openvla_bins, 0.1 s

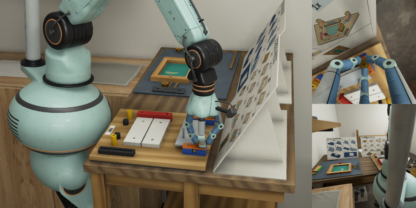R 129 103 1432, 3 90 43, -95 17 -28, 18, tips 0 -16 146, 15 5 145, -15 12 146. Base. Camera 766, -3 -91 -42

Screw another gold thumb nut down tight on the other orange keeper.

128 128 128 128 128 128 6 128 128 128 128 128 128 128 127 128 128 128 128
